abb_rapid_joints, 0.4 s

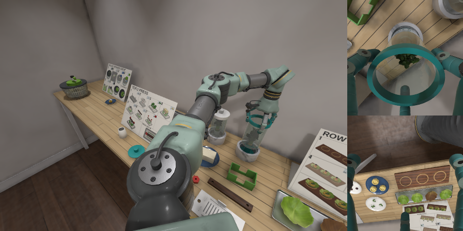R joints -28 134 58 109 -86 116 104, 373 -255 1303, 0 0 -100, 0 100 0, 142, tips 0 -82 147, 71 41 147, -71 41 147. L joints 98 58 -95 58 -125 115 81, 539 541 1076, 0 0 -100, -48 88 0, 84, tips 0 52 147, 43 -25 147, -42 -24 147. Torso joints 442. Base. Head 80 34. Camera 41 89 1496, 14 81 -57, 99 -17 0
T_ROB_R: MoveAbsJ [-28.4,133.8,58.5,109.0,-86.4,115.9,104.1], vmax, fine, tool0;
T_ROB_R: g_MoveTo 142.1;
T_ROB_R: Set_thumb [0.0,-81.8,146.7];
T_ROB_R: Set_index [70.7,40.8,146.7];
T_ROB_R: Set_middle [-70.7,40.8,146.7];
T_ROB_L: MoveAbsJ [98.3,58.1,-95.3,58.4,-125.0,114.5,80.7], vmax, fine, tool0;
T_ROB_L: g_MoveTo 84.3;
T_ROB_L: Set_thumb [0.0,52.3,146.6];
T_ROB_L: Set_index [42.9,-25.1,146.7];
T_ROB_L: Set_middle [-41.9,-24.3,146.5];
Set_torso [441.9];
Set_base [0.0,0.0,0.0];
Set_head [80.2,34.3];

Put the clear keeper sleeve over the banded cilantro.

T_ROB_L: MoveAbsJ [92.1,58.8,-92.8,59.7,-123.2,108.4,84.5], vmax, fine, tool0;
T_ROB_L: g_MoveTo 69.3;
T_ROB_L: Set_thumb [0.0,42.3,146.1];
T_ROB_L: Set_index [21.0,-15.7,142.6];
T_ROB_L: Set_middle [-20.7,-15.4,142.5];
Set_base [0.1,-0.1,0.0];
Set_head [80.0,34.4];
